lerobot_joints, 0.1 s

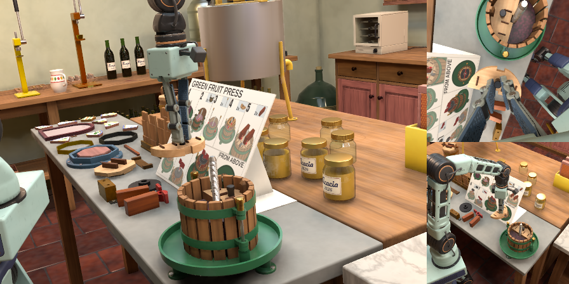R joints -27 8 -10 113 2 58 52, 412 124 236, 0 0 -100, -59 -81 0, 14. Torso joints 405. Base. Camera 426 -911 493, 5 96 -27, 99 -8 -9
{"j1.pos": -27.3, "j2.pos": 8.5, "j3.pos": -10.4, "j4.pos": 113.4, "j5.pos": 2.0, "j6.pos": 58.4, "j7.pos": 51.9, "grip.pos": 10, "t1.pos": 404.9, "forward.pos": 0.0, "left.pos": 0.0, "turn_left.pos": 0.0}

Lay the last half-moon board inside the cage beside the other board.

{"j1.pos": -25.5, "j2.pos": 6.6, "j3.pos": -13.5, "j4.pos": 109.5, "j5.pos": 2.0, "j6.pos": 64.2, "j7.pos": 64.7, "grip.pos": 0, "t1.pos": 404.9, "forward.pos": 0.0, "left.pos": 0.0, "turn_left.pos": 0.0}
